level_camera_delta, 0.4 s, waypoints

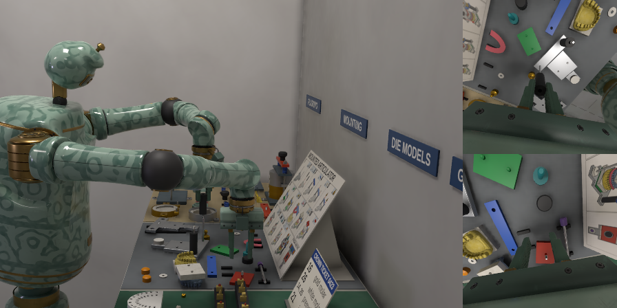R 39 526 1346, 1 100 -3, 100 -1 3, 37. L -71 423 1526, 0 100 1, -95 1 -31, 19. Base. Camera 1426, 1 19 98, 100 -3 0

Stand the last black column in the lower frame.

R500500500 L501510500500500501490 B500500500
